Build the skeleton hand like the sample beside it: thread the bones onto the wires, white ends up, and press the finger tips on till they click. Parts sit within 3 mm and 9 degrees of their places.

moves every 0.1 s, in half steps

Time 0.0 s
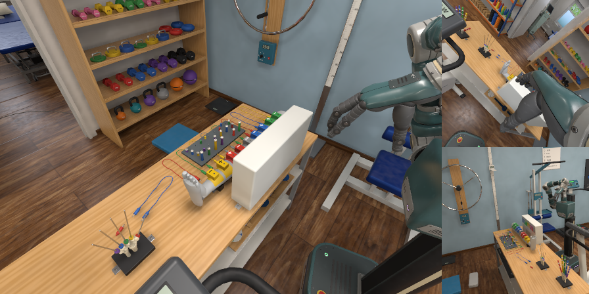C542 R572573338500600500409500542096t515488623i521606624m504606625r487607622l472604602e632545398

R502500499
R502496499
R502486499e500488500
R501474496e498472500
R501462496e498460500
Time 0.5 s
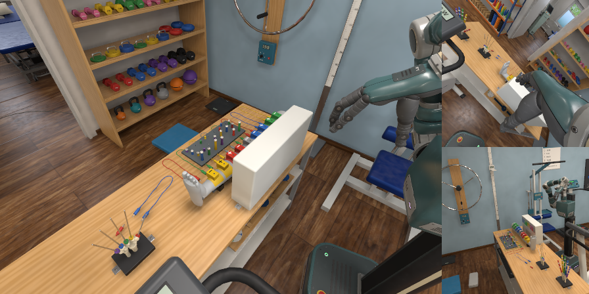C542 R572569338500600500409500542096t515488623i521606624m504606625r487607622l472604602e632542398

R503452497e500456498
R502446499e500456498
R502448499e500456498
R500454498e498458500
R502458499e500458500
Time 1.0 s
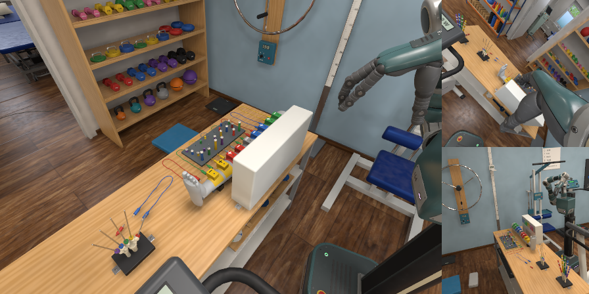C542 R572555338500600500409500542096t515488623i521606624m504606625r487607622l472604602e632530397

R502462499e500460502
R502460499e500460502
R502460499e498460500
R503460497e500460500
R503460497e500460500
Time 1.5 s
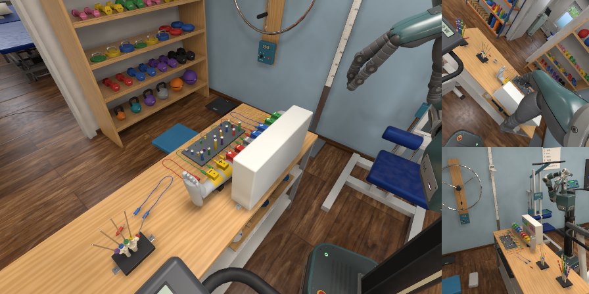C542 R572545338500600500409500542096t515488623i521606624m504606625r487607622l472604602e632520398

R501460496e498460500
R500460498e498460500
R502460499e500460502
R502462499e500460502
R502472499e499460506
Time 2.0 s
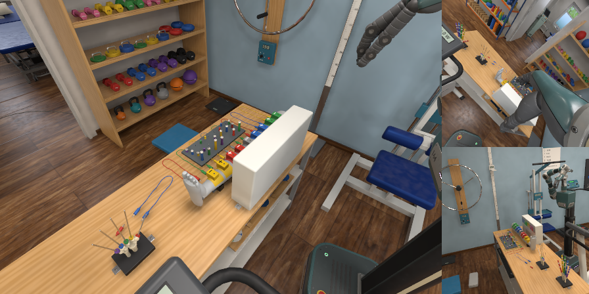C542 R572534338500600500409500542096t515488623i521606624m504606625r487607622l472604602e632509398

R502486499e497476503
hold
hold
R501498496
hold
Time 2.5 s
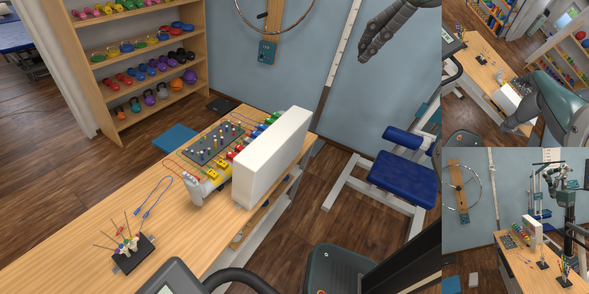C542 R572533338500600500409500542096t515488623i521606624m504606625r487607622l472604602e632506398

hold
B502501502
B507503506
B515507513
B523510520
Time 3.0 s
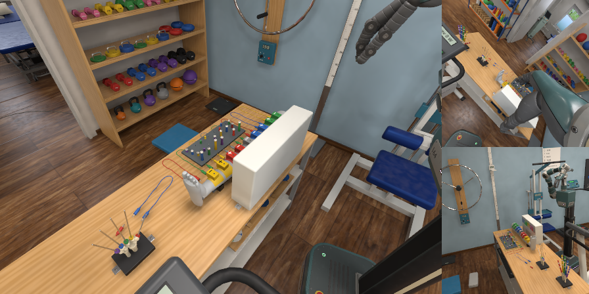C542 R569533336500600500408500540096t515488623i521606624m504606625r487607622l472604602e628506398

B531514527
B537516532
B542519536
B546521540
B549523544
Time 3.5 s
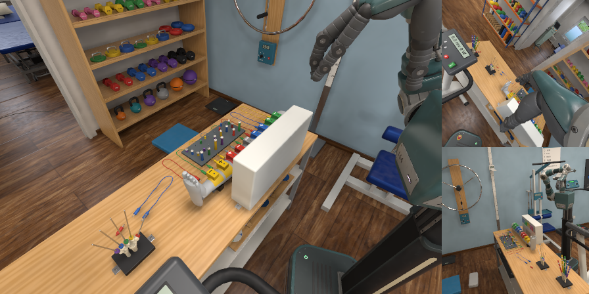C542 R546533322500600500404500528096t515488623i521606624m504606625r487607622l472604602e599506392

B552525546
B553525547
B554525547
B553525547
B551525546
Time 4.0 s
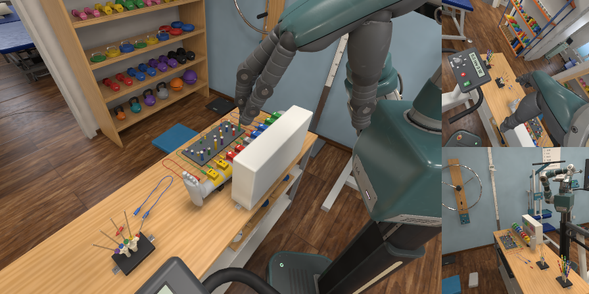C542 R522533302500600500401500512096t515488623i521606624m504606625r487607622l472604602e561506378

B548523543
B544520540
B540518535
B535516530
B528513524
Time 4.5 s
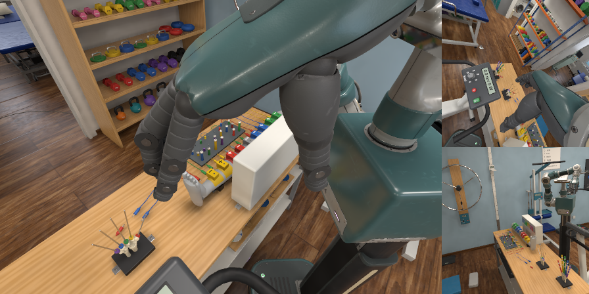C542 R504533281500600500400500498096t515488623i521606624m504606625r487607622l472604602e532506361

B521509519
B514506513
hold
hold
hold
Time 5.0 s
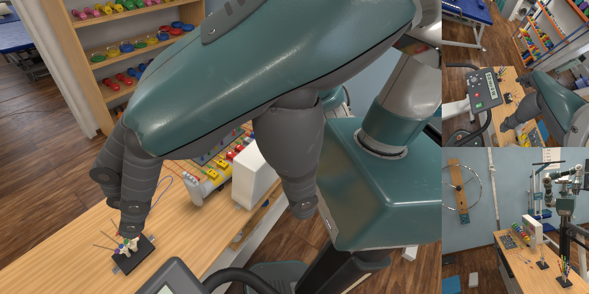C542 R500533274500600500400500494096t515488623i521606624m504606625r487607622l472604602e524506356

hold
hold
hold
hold
hold
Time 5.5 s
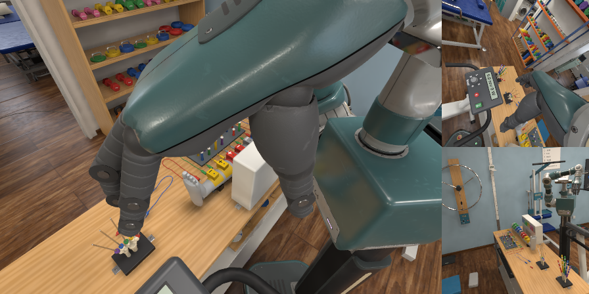C542 R499533274500600500400500494096t515488623i521606624m504606625r487607622l472604602e524506356

hold
hold
R503502497498500500500
R502504492493500496500
R505508487488502491500
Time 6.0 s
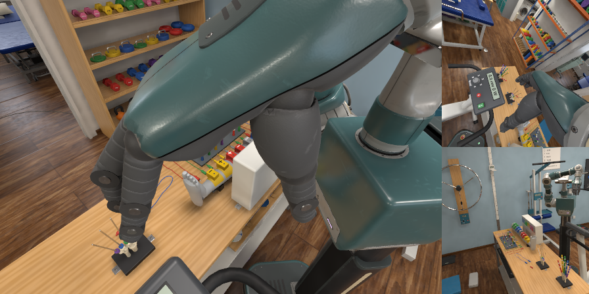C542 R500534273502600497400502494096t515488623i521606624m504606625r487607622l472604602e523506356

R509512482482502488500e491504510
R512514476477502484500e490504514
R515514473470504478500e486506517
R516514469465508473500e481510520
R519514465460510468500e478512522
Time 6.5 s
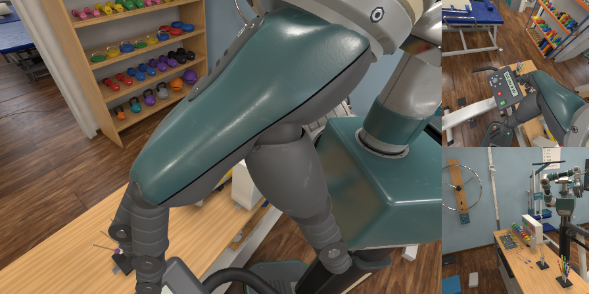C542 R503538265521594471402520496096t515488623i521606624m504606625r487607622l472604602e520508360

R524510461458514461500e475516525
R528502461454518454500e473518528
R528494460452520445500e470520532
R527486463449524438500e469522534
R523476466449530430500e469526536
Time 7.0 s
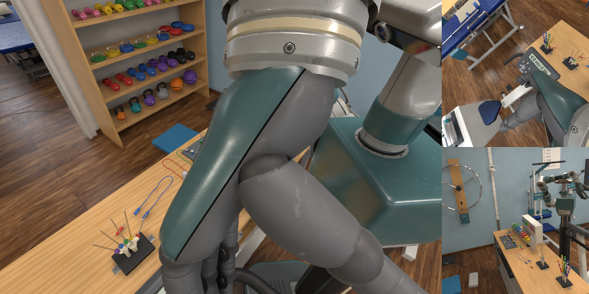C542 R511535254548554430422563495096t515488623i521606624m504606625r487607622l472604602e513512368

R517466471451532420500e468530538
R506458477451536412500e468532540
R491452486453540404500e467534543
R474448496455540398500e469538544
R457450506456540391500e469542544
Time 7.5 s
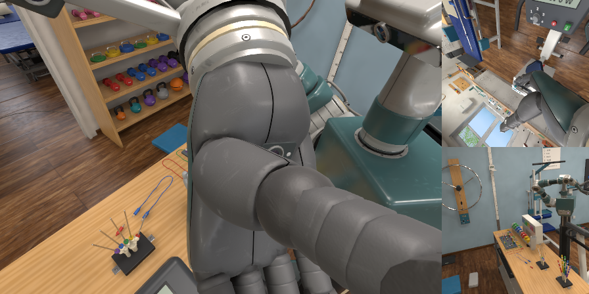C542 R508520249530478407492596475096t515488623i521606624m504606625r487607622l472604602e505520378

R439456516458542385500
R420466526459542379500
R405482537460540375500
R392504546461540373500
R385526557461540373500
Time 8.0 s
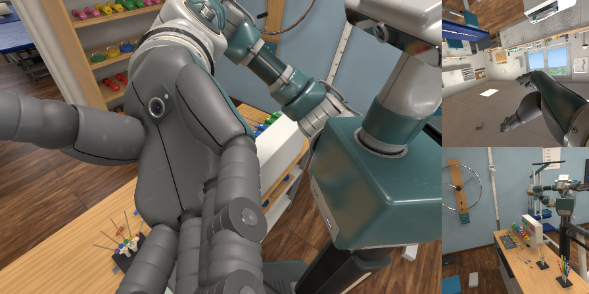C542 R479515259450457425563541434096t515488623i521606624m504606625r487607622l472604602e499532390

R385548567460542375500e485550546
R388570574458542377500e489550545
R398590580457544379500
R409610585458546383500e494550542
R426624591459550389500e497546538
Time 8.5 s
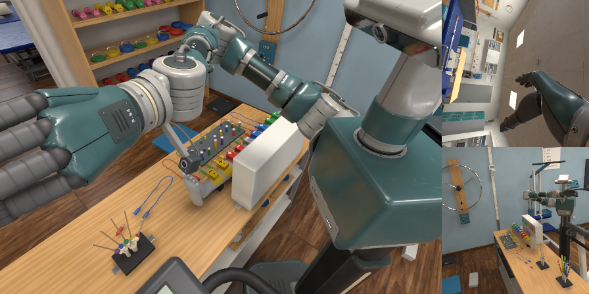C542 R450541282410523462524452416096t515488623i521606624m504606625r487607622l472604602e496545401

R444632594461554398500e501544539
R465636594463556405500e503542538
R481638594468558412500e504540534
R498634594472558419500e508534533
R513626592476558428500
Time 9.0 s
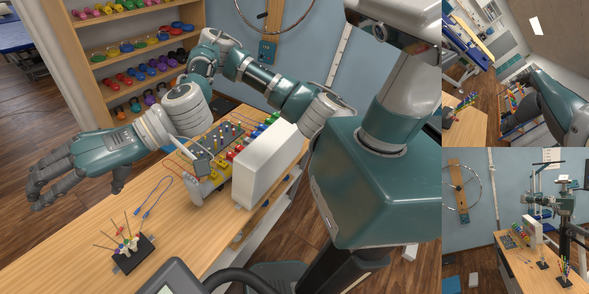C542 R444580309442580486437445445096t515488623i521606624m504606625r487607622l472604602e497556411

R526616589481558436500
R536606583487558443500
R541592578491554451500
R545580569496548458500
R547566563498544465500
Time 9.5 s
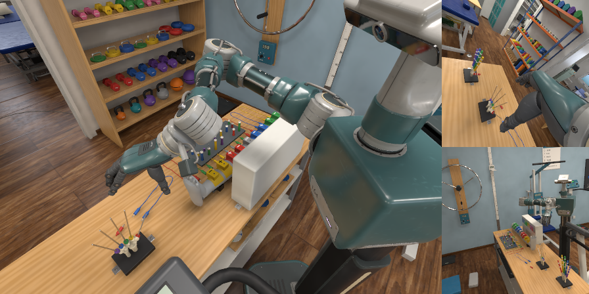C542 R456606331481598495402481491096t515488623i521606624m504606625r487607622l472604602e499565418

R544554556501540471500
R540542547502534476500
R534534537502526482500
R526524527503520486500
R520516519504514491500
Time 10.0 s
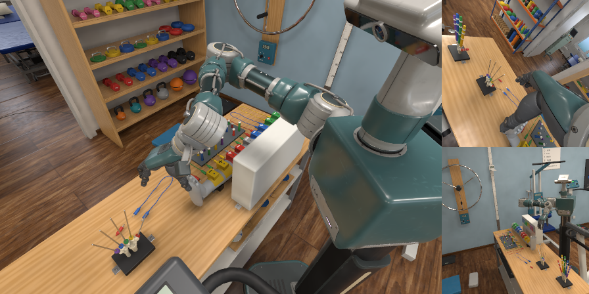C542 R465617343498600499402499517096t515488623i521606624m504606625r487607622l472604602e501568421

R512508509503508495500
hold
R502500499
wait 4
R503498497
R505498495
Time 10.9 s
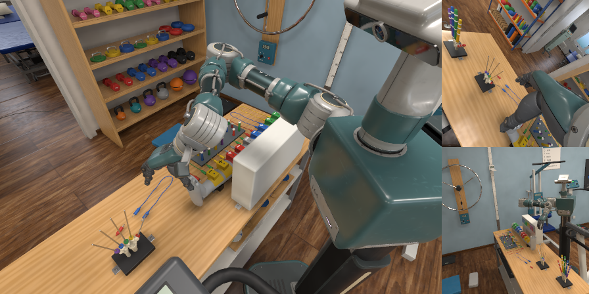C542 R466617344500600500402500519096t515488623i521606624m504606625r487607622l472604602e501569421

hold
hold
hold
R498500518500504500500
R490504541500510500500
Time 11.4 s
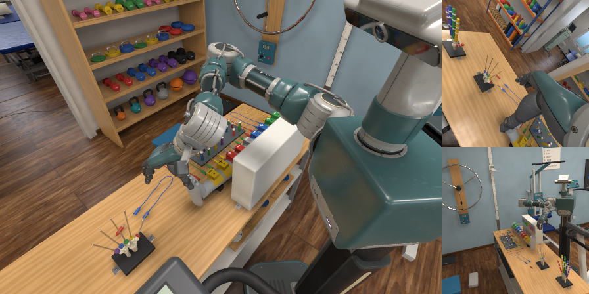C542 R466617345500600500402500520096t515488623i521606624m504606625r487607622l472604602e502569422

R484508568500516500500
R479512587500522500500
R476512597500524500500e562512550
R476512599500524500500
R478510598502524500500
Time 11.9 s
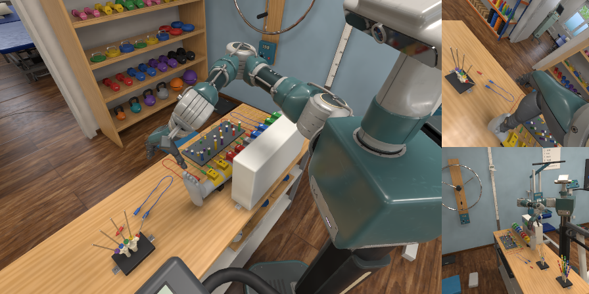C542 R459621371500600499409501540096t515488623i521606624m504606625r487607622l472604602e516573435

R484512601502524500500
R492514601500524500500
R500514603500524500500
R506514602502526500500
R513514600502526500500
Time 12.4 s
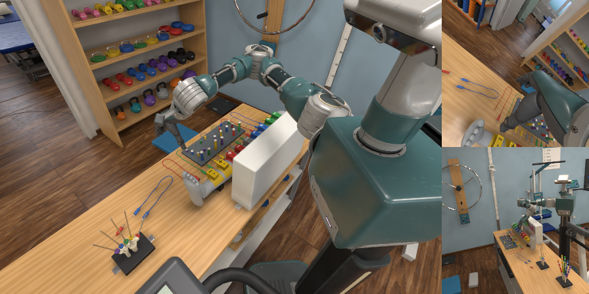C542 R458625399501600500420501560096t515488623i521606624m504606625r487607622l472604602e532578444

R521514600502524500500
R529516600500524500500
R536516597500524500500
R541514592502522500500
R548514590502522500500
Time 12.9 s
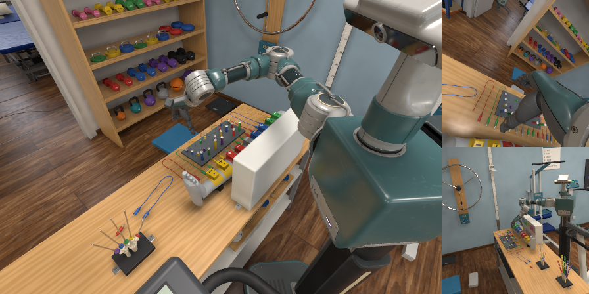C542 R466629425501600500435501576096t515488623i521606624m504606625r487607622l472604602e552581449

R555514587500522500500
R557514586500522500500
R557514586502520500500
R559514586502520500500
R560514584500520500500
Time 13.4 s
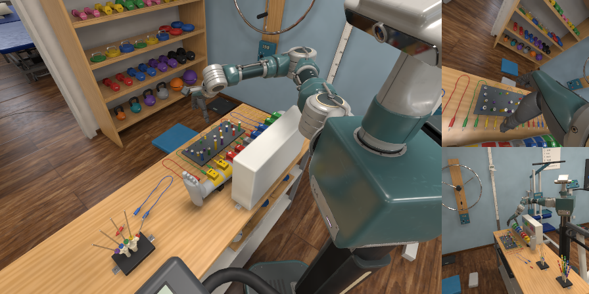C542 R481633449501600500451500587096t515488623i521606624m504606625r487607622l472604602e572582449

R560514584500522500500
R558514584500522500500
R558514584502520500500
R555514579502518500500
R543510562500516500500
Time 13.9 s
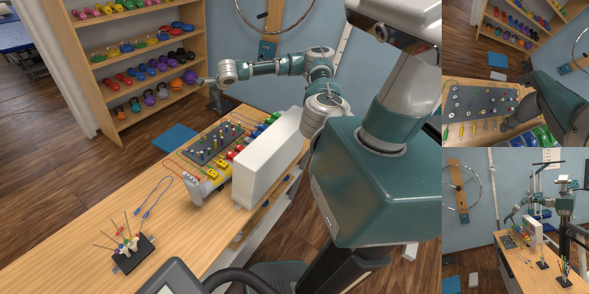C542 R496637471500600500467500595096t515488623i521606624m504606625r487607622l472604602e586580447

R529506540500512500500
R514504518
hold
R500498498
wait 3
R499500498
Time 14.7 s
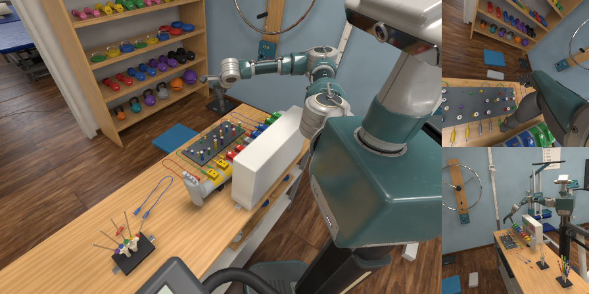C542 R499638475500600500471500596096t515488623i521606624m504606625r487607622l472604602e589580446

hold
R499500498
hold
hold
R498514491500502500500t500502501i500498501m500497500r500497500l500498501
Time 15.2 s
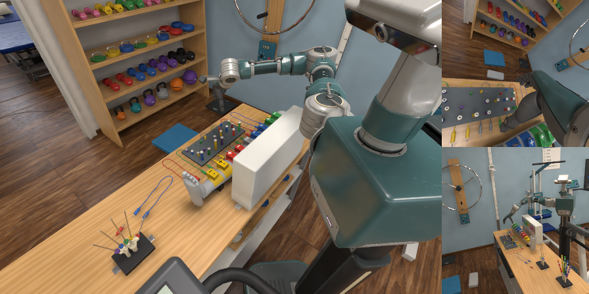C542 R498638475500600500471500596096t515488623i521606624m504606625r487607622l472604602e588580446

R494534482500504500500t500508501i500492501m500492500r500492500l500494503
R490558473500506500500t500511501i500489501m500488500r500488500l500492504
R485576468502510500500t500512500i500487500m500488500r500488500
R484586463502510500500t500512500i500489500m500488500r500488500l501496502
R485588461500510500500t500513500i500488500m500488500r500488500l501493503
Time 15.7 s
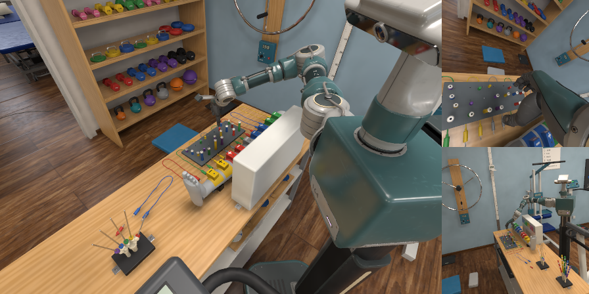C542 R495655469500600500477500597073t515503624i521590625m504591625r488591622l472596606e580580448

R486586464500510500500t500514500i500488500m500488500r500488500l500488503
R489580469500508500500t500513500i500488500m500488500r500488500l500491502
R495564480500506500500t500511500i500488500m500488500r500488500l500490500
R498544491t500509500i500489500m500488500r500488500l500489500
R501520496t500508500i500495500m500495500r500495500l500489500
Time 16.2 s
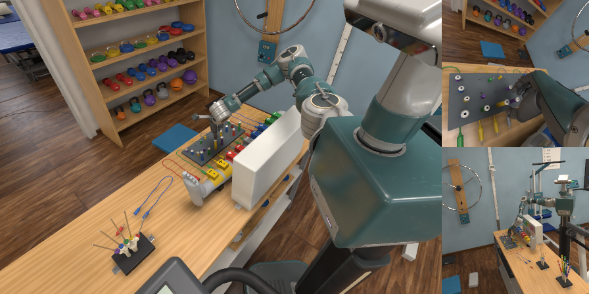C542 R493674463501600500484500599033t515522624i521570626m504571625r488571622l472577609e566581450

Rt500502500i500496500m500495500r500496500l500490500
R502498499t500503500r500498500l500496500
Rt500504499i500496499m500498499l500497500
Rt502521494i500488497m500494498
Rt500502500i500498500m500499500
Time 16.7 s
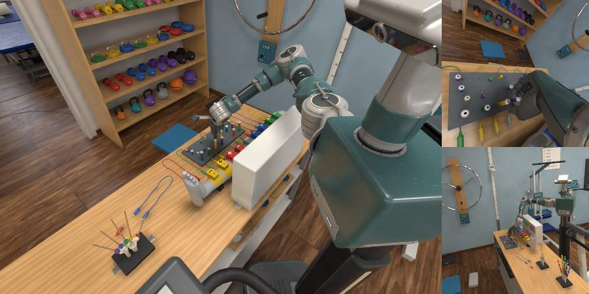C542 R493675463500600500484500599013t516535622i521561624m504565624r488568622l472570609e566581450

Rt501512497i500494499m500496500
R502496499t499490503i500507502m500503501
Ri500505501
R502498499i500506501
hold
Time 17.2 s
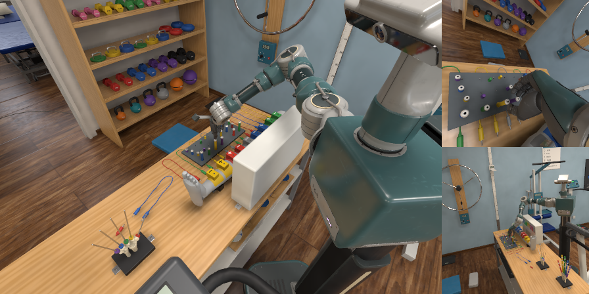C542 R493674463500600500484500599025t515527624i521567625m504567625r488568622l472570609e566581450

hold
R502510499i500499500m500499500r500499500l500499500
R502522499t500502500i500498500m500497500r500498500l500497500
R500530498t500505499m500499500r500498500
R501534496t500503500i500498500m500498500r500498500
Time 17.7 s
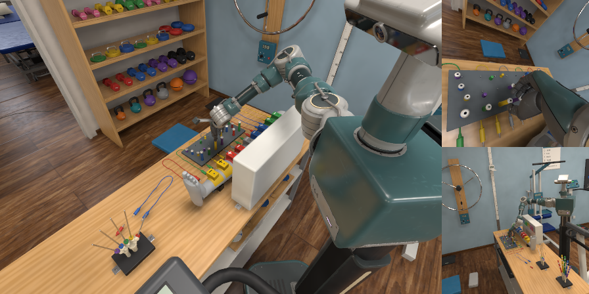C542 R493679463500600500484500599021t515530624i521565625m504566625r488566622l472568609e564582450

R501534496t500501500i500499500m499500500r500495500l500496500
R500528498t500503499i500497499m500499499r500494500l500494500
R502518499t500501500i500498500m500498500r500498500l500498500
Rt500503500i500495500m500496500r500495500l500494500
Rr500495500l500494500
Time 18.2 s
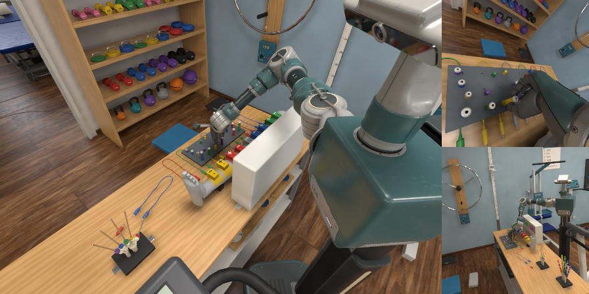C542 R493685463501600500484500599015t515532624i521561625m504563625r488560622l472561610e559583449

R501498496t500503500i500495500m500495500
Rt500504500i500495500m500495500r500494500l501494500
Ri500495500m500495500r500495500l501495500
Rt500501500i500495500m500495500r500495500
Rt500502499i500499499m500500499r500498500l500499500
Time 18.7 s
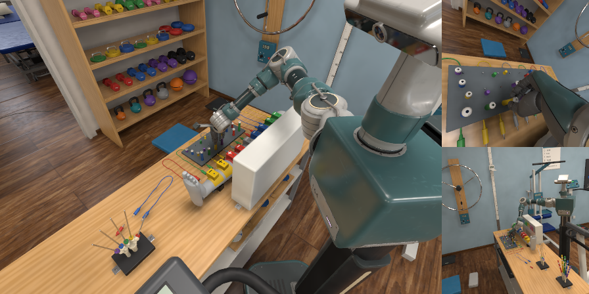C542 R493685463500600500484500599007t515534625i521555626m504557626r488552622l473553609e559583449

R502500499t500507498i500498499m501499499
Rt501512496i500497498
Ri499495499m500497499
Ri499495498m500495498
Rt500508498
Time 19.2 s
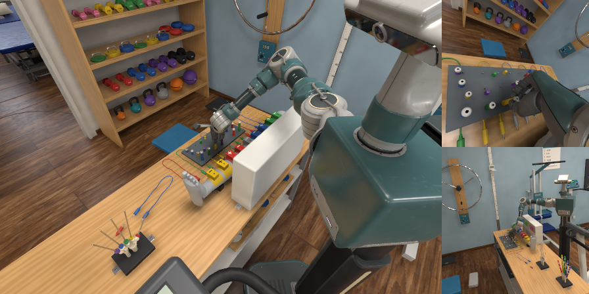C542 R493685463500600500484500599004t516538623i521555625m504559625r488551622l472553610e559583449

Ri500495498m501494498
hold
R500494498
R500476498500500502500
R499456496t500510497r500499500l500499500
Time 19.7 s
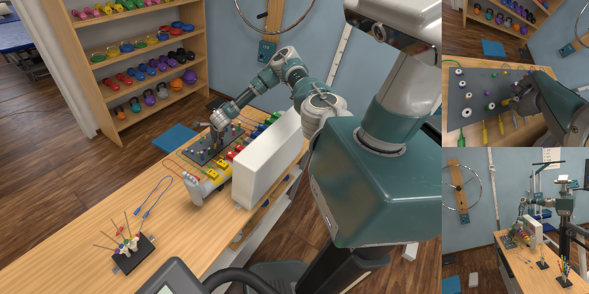C542 R493682463500600499484500599004t516537624i521554625m504558626r488551622l472553610e561583450

R494440484501496502500e531496499
R481434467501492502500e523498499
R466442446500486502500e502502499
R453454431500482502500e482502500
R444460418499480504500e467504500
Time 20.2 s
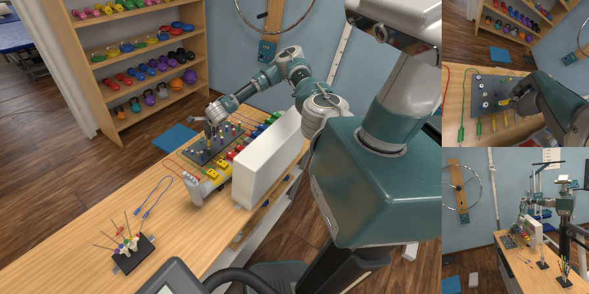C542 R484667450498600500473500596004t516538624i521554625m504559626r488550622l472553610e564582450

R441458414499480504500t500509497m500493497e459506498
R443458414499480504500
R443456414499480504500
R443458414499480504500
R441456414499478504500
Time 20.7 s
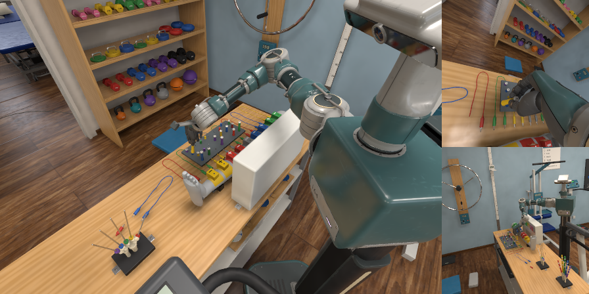C542 R468656428494600498455499589004t516538624i521554625m504558626r488550622l472553610e550583449

R443458412499478504500
R445458413499478504500e435492486
R447456411499480504500e434488482
R450456410497480503500e435488480
R455458407497478503500e436490474
